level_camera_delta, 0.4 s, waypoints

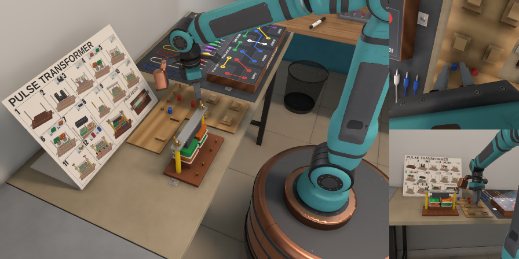R 9 700 894, 17 98 1, 10 -1 -99, 27. Camera 726, 0 70 71, 100 0 0

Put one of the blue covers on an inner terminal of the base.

R500506500
